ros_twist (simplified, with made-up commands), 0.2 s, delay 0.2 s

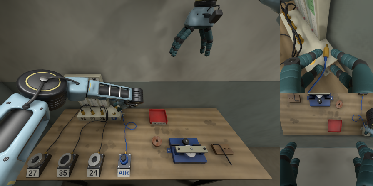R 532 -205 457, 0 0 -100, 0 100 0, 112, tips 19 -66 131, 19 66 131, -19 66 131, -19 -66 131. L 556 134 119, 43 56 -71, 83 -55 7, 15, tips 19 16 131, 19 -15 131, -19 -15 131, -19 16 131. Base. Camera 139 -2 579, 75 -1 -66, -1 -100 0

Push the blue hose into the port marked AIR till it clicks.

right_twist: {linear: {x: 0.000, y: 0.000, z: 0.000}, angular: {x: 0.00, y: 0.00, z: 0.00}}
right_gripper: {position: 0.112}
right_thumb: {thumb_x: 0.000, thumb_y: 0.000, thumb_z: 0.000}
right_index: {index_x: 0.000, index_y: 0.000, index_z: 0.000}
right_middle: {middle_x: 0.000, middle_y: 0.000, middle_z: 0.000}
right_ring: {ring_x: 0.000, ring_y: 0.000, ring_z: 0.000}
left_twist: {linear: {x: 0.003, y: -0.004, z: -0.007}, angular: {x: 0.04, y: -0.02, z: -0.03}}
left_gripper: {position: 0.014}
left_thumb: {thumb_x: 0.000, thumb_y: 0.000, thumb_z: 0.000}
left_index: {index_x: 0.000, index_y: 0.000, index_z: 0.000}
left_middle: {middle_x: 0.000, middle_y: 0.000, middle_z: 0.000}
left_ring: {ring_x: 0.000, ring_y: 0.000, ring_z: 0.000}
cmd_vel: {linear: {x: 0.000, y: 0.000}, angular: {z: 0.00}}
